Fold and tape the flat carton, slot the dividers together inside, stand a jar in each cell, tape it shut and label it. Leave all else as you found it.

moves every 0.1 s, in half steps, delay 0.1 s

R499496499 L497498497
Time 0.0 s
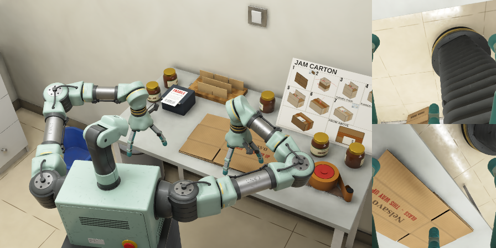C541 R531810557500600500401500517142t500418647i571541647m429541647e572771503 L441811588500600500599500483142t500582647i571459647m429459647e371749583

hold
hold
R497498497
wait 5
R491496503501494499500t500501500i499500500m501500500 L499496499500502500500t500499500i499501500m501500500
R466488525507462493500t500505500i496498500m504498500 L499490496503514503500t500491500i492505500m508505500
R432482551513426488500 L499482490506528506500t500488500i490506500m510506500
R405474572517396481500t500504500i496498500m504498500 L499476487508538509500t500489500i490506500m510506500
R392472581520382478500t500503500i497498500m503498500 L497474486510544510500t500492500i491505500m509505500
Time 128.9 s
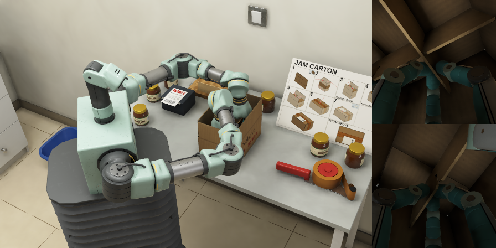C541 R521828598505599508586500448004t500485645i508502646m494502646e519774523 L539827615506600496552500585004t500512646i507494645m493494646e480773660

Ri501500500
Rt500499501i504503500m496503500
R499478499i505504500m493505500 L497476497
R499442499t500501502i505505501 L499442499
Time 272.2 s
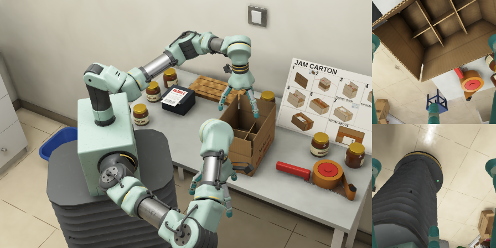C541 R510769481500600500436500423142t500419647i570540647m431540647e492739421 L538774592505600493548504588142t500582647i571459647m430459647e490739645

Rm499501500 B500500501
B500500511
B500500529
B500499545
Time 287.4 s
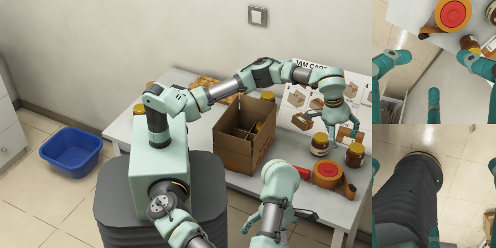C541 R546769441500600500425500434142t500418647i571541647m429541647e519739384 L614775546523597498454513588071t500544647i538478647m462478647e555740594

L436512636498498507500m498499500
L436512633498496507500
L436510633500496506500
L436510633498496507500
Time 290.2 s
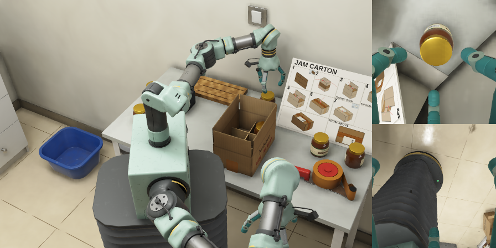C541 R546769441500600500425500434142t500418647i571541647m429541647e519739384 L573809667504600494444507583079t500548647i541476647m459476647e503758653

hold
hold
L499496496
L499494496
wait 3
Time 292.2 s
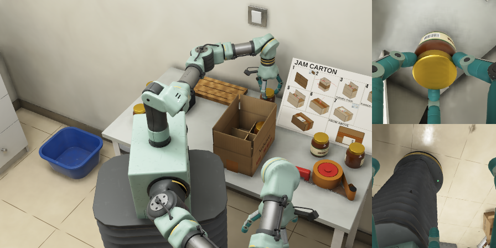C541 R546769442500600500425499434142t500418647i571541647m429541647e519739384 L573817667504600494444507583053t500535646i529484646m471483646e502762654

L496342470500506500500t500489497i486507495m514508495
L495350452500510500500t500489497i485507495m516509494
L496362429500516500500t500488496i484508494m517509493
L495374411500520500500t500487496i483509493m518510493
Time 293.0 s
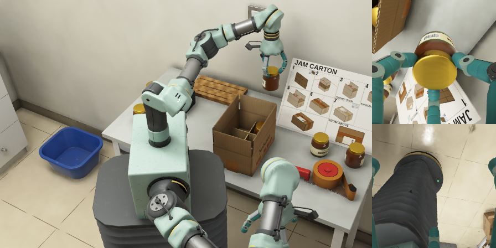C541 R546769442500600500425499434142t500418647i571541647m429541647e519739384 L573777648503600493457507590051t500535646i529484646m471483646e505745651

L493446363500516500500t500483495m523513490e522460479
L493464357500514500500t500482494i476512490m524514489
L492480350500510500500
L493490346500510500500t500481493i475513488m526515487
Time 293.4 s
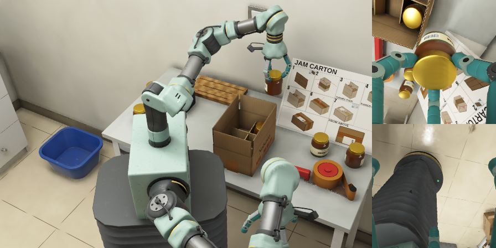C541 R546769441500600500425500434142t500418647i571541647m429541647e519739384 L572769627503600494465507594051t500534646i528484646m471483646e507739648

L493496343499508501500t500480493i474513488m527515487
L493496343499510501500t500479492i473514487m528516486
L493498343499510501500t500478492i472514486m529516485
L492498344499510499500i471515485m530517484
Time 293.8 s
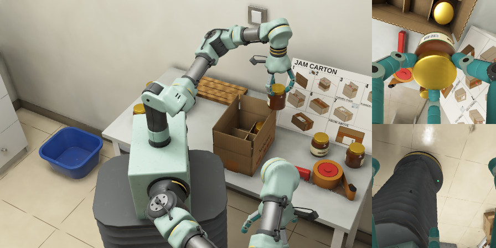C541 R546769441500600500425500434142t500418647i571541647m429541647e519739384 L572769603502600494470506595051t500534646i528484646m471483646e516738644

L492498344499510499500t500477491i470515484m531517483
L492496344499508499500t500476491i469516484m532518483
L492496344499510501500t500475490i468516483m533518482
L495496344499510501500i467517482m534519481
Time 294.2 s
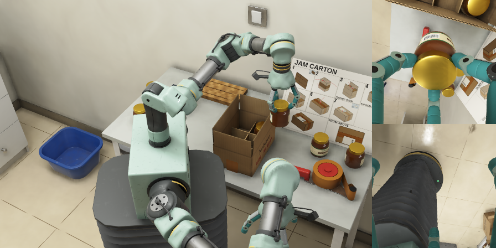C541 R546769441500600500425500434142t500418647i571541647m429541647e519739384 L571769579502600494475506597050t500534646i528484646m471483646e528738635

L495498344499510501500t500474489i466517481m535519480
L492498344499510499500
L492498344499510499500t500472488i465518479m536520478
L490498346499508499500i464519478m537521477
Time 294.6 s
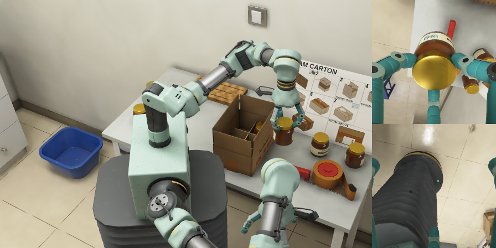C541 R546769441500600500425500434142t500418647i571541647m429541647e519739384 L571769554501600494480506598050t500534646i528483646m471483646e542738619

L493496346499508499500
L493496346500508500500t500471487i462520476m539522475
L493496346499510501500
L492498347499510501500t500469486i461521475m540523474
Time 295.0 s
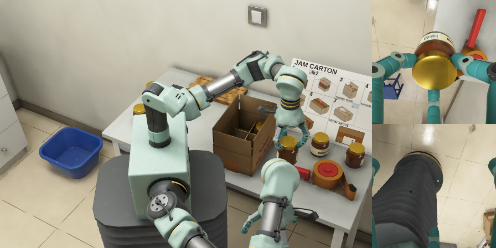C541 R546769441500600500425500434142t500418647i571541647m429541647e519739384 L570769530501600494484506599050t500533646i528483646m471483646e552737600

L492498347499510499500i460521474m541523473
L493498349499510499500
L493498349499510499500e509498353
L494498356499508499500
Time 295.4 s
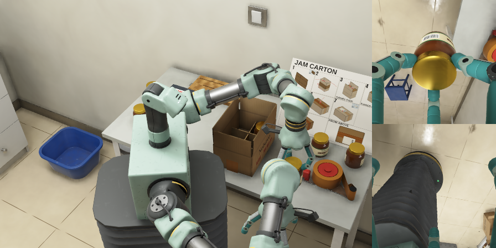C541 R546769441500600500425500434142t500418647i571541647m429541647e519739384 L569770506500600494490506599050t500533646i528483646m471483646e557735578

L492498394499506499500
L494496439
hold
hold
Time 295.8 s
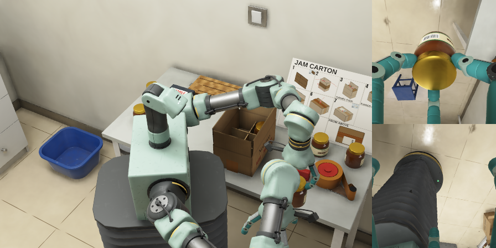C541 R546769441500600500425500434142t500418647i571541647m429541647e519739384 L569770489501600494493506600050t500533646i528483646m471483646e557735559

hold
hold
hold
hold
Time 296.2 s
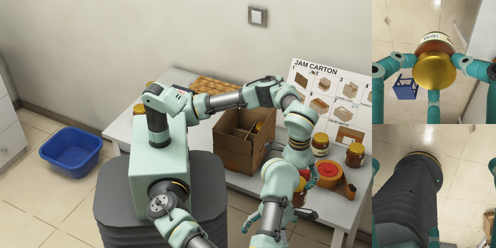C541 R546769441500600500425500434142t500418647i571541647m429541647e519739384 L569770489501600493493507600050t500533646i528483646m471483646e557735559

L496496504
L496496507
hold
hold
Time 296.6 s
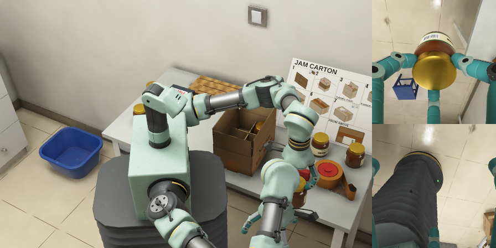C541 R546769441500600500425500434142t500418647i571541647m429541647e519739384 L569770490501600493493507600050t500533646i528483646m471483646e557735559

hold
hold
B500500504
B501500514
B501499529
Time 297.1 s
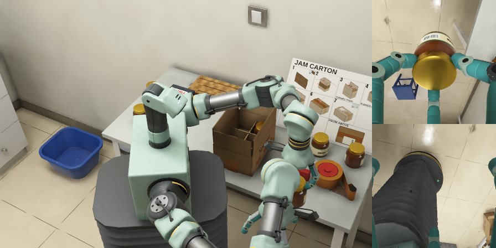C541 R546769441500600500426500433142t500418647i571541647m429541647e519739384 L569770490501600493492507599050t500533646i528483646m471483646e557735559

B502498544
Li460520474m541522472 B502498557
B503498567
B503498573
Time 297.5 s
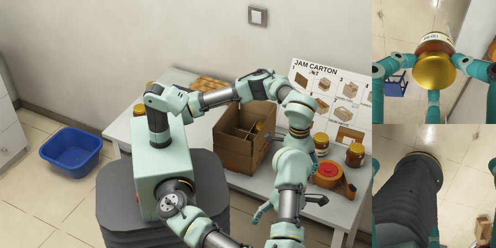C541 R556769453500600500435500424142t500418647i571541647m429541647e535739391 L572770504502600493479507598050t500533646i528483646m471483646e552735569

B503498576
B503498576
B502498572
B502498564
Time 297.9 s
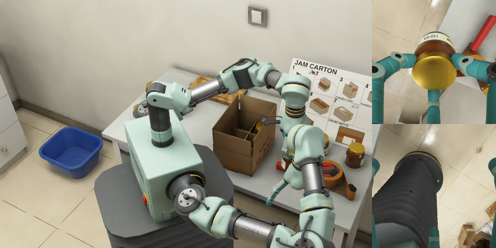C541 R568769474500600500453500412142t500418647i571541647m429541647e560739409 L573770528503600494459507591050t500533646i528483646m471483646e539735587

B502498552
B502499539
B501499524
Lt500470487i460520474 B501500512
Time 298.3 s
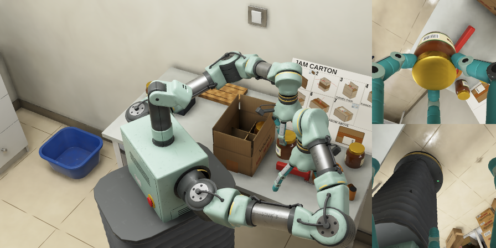C541 R574769488500600500466500406142t500418647i571541647m429541647e576739425 L570770542504600494446507584050t500533646i528483646m471483646e528735597

B501500512
B503500523
B504499539
B506499553
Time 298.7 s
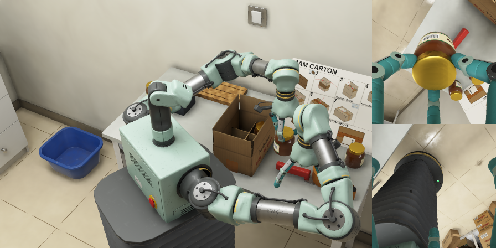C541 R575769494500600500471500404142t500418647i571541647m429541647e581739430 L569770547504600495442507581050t500533646i528483646m471483646e524735600

B508499565
B509499573
B509499576
Lt500471488i460519475m541522473 B509499576
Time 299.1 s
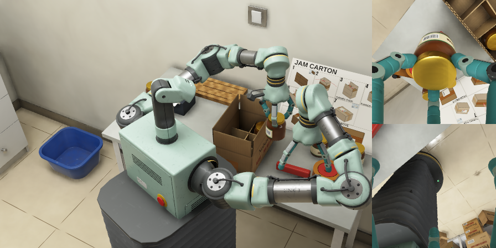C541 R580769517500600500489500401142t500418647i571541647m429541647e596739453 L564770569505600495428507569050t500533646i528483646m471483646e511735611

B509499572
B508499566
Lm540521474 B506499556
B505499543
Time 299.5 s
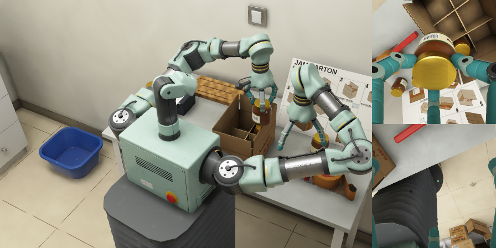C541 R580769541500600500509500400142t500418647i571541647m429541647e608739483 L554770589506600496416507553050t500533646i527483646m471483646e493735620

B503500528
hold
hold
hold
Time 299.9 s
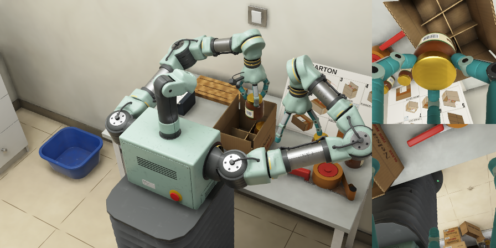C541 R578769550500600499516499401142t500418647i571541647m429541647e612739496 L549770595506600497412507547050t500533646i527483646m471483646e484735622

Lt500472489i461519476
hold
hold
Lt500473489i462519476m540520475
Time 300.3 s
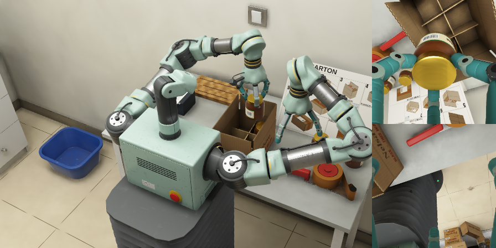C541 R578769549500600500516500401142t500418647i571541647m429541647e612739496 L549770595506600497412507547050t500533646i527483646m471483646e485735622

hold
Lt499474489i463518477m539520476
Li463518478
Lt499474490m538520477
hold
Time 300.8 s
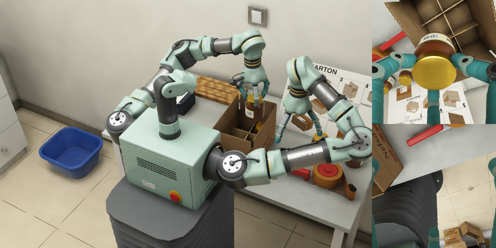C541 R578769549500600500516500401142t500418647i571541647m429541647e612739496 L549770595506600497412507547050t500533646i528483646m471483646e485735622

L496494498
hold
L497510500
L501540501500502500500
L503576503
L501606501t499475490m538519477
L499622501
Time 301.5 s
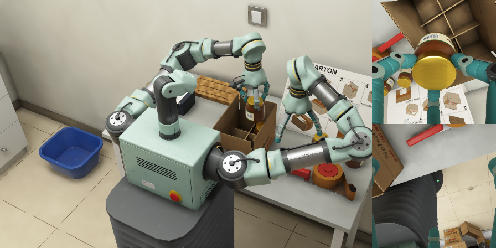C541 R578769549500600500516500401142t500418647i571541647m429541647e612739496 L550775595506600497412507548050t500533646i528483646m471483646e485739623

L497630500
L496624498
L496612496
L497596497
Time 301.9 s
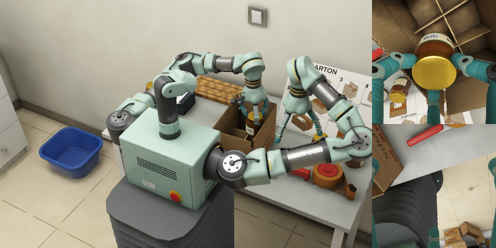C541 R578769549500600500516500401142t500418647i571541647m429541647e612739496 L550795595506600497413507548050t500533646i528483646m471483646e485754626

L497586497
L497580500
L496580498
L497572500
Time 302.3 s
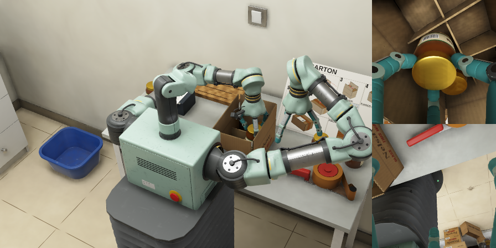C541 R578769549500600500516500401142t500418647i571541647m429541647e612739496 L550810595506600497413507548050t500533646i528483646m471483646e485765627

L496562498
L497544500t500487496i479510492m522511491
L496524498t500499500i499500500m501500500
Lt500501500i501499500m499499500
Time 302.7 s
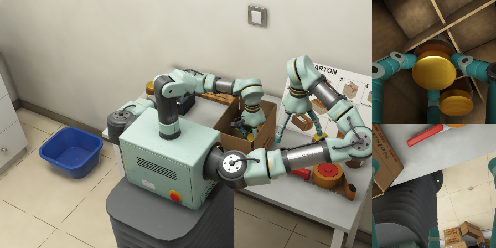C541 R578769549500600500516500401142t500418647i571541647m429541647e612739496 L550822595506600497413507548050t500533646i528483646m471483646e484772627

Lt500503500i502499500m498499500
Lt500504500i502499500m498499500
hold
hold
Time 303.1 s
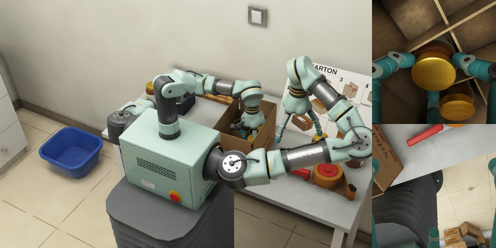C541 R578769549500600500516500401142t500418647i571541647m429541647e612739496 L550823595506600497413507548056t500536646i530481646m468480646e484773627

Lt500503500
L497480500
L497446500t500504501e507472499
L497410500
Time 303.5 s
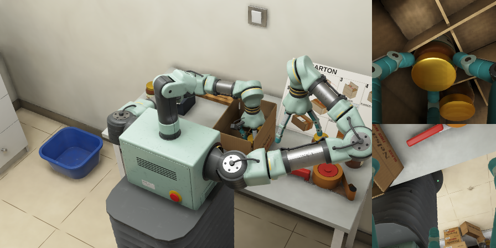C541 R578769549500600500516500401142t500418647i571541647m429541647e612739496 L550823595506600497413506548058t500537646i531481646m468480646e484773627

L496388498t500500501i502500500
L494380500t500499500m499500500
L492380500i502500500
L490380501i502500500
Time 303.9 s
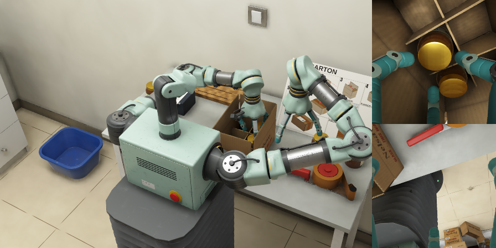C541 R578769549500600500516500401142t500418647i571541647m429541647e612739496 L550808595506600497413507548060t500539647i532481646m467480646e484764627

L491378503
L491398503
L492432500
L494466500
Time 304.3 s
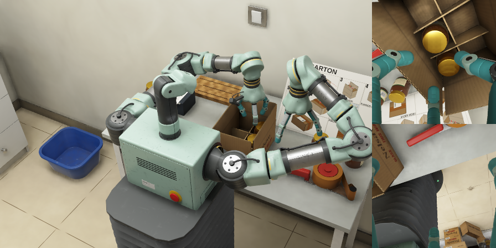C541 R578769549500600500516500401142t500418647i571541647m429541647e612739496 L549790596506600497413507548061t500538646i534481646m467480646e484750626

hold
L497494500
hold
hold
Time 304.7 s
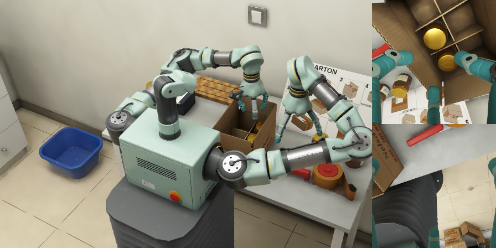C541 R578769549500600500516500401142t500418647i571541647m429541647e612739496 L549786596506600497413507548061t500538646i534481646m467480646e484747626

L464494529501508499500t500509500i507496500m492496500
L431490561503514497500i508495500
L403488590503518494500t500508500
L390486600503520494500
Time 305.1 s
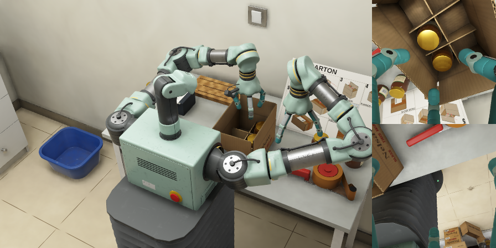C541 R578769549500600500516500401142t500418647i571541647m429541647e612739496 L544786601507600498415507552075t500546647i539477646m461477647e480747629

L388486602504522496500m498499500
L389486601504522496500
L390490600504522496500e373502541
L390496600504522496500
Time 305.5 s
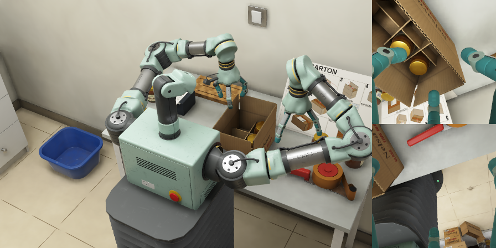C541 R578769549500600500516500401142t500418647i571541647m429541647e612739496 L527784617509600499421508561079t500548647i541476646m459476646e460746638

L389506598503522497500
L388516600503522497500
L390524600503522497500
L390530600503522494500
